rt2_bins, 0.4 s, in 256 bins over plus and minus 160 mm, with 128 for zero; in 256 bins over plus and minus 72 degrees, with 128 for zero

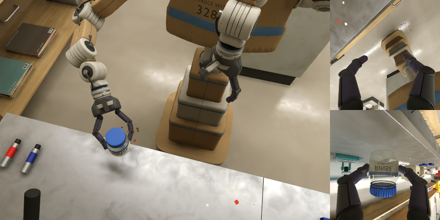R 534 -254 997, 67 51 -53, -60 80 0, 63, tips 0 -43 146, 0 37 146. L 366 12 1165, 0 0 -100, -56 -83 0, 84, tips 0 51 146, 0 -50 147. Camera 793 -35 1731, -48 -12 -87, -25 97 1

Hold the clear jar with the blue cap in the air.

0 102 197 131 128 128 155 158 128 128 128 128 128 128 144 136 109 128 128 113 84 128 128 128 128 128 128
